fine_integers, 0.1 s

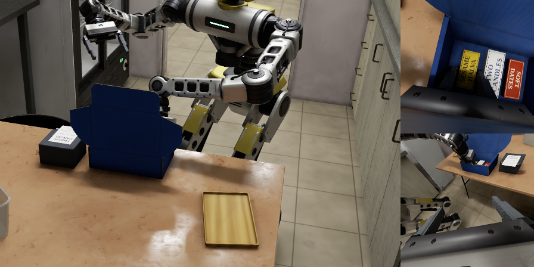R 287 -332 838, 33 78 -53, 91 -41 -3, 110. L 520 54 678, 42 19 -89, 41 -91 0, 46. Base. Camera 1599 925 1518, -74 -48 -48, -57 82 6
28728,-33159,83788,-19797,-12667,-10781,11000,52016,5448,67839,-28896,-6167,-7071,4648,0,0,0

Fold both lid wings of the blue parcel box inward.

29394,-33274,83347,-20419,-12048,-10932,11000,52022,5451,68768,-28898,-6167,-7069,4647,-18,-1,0
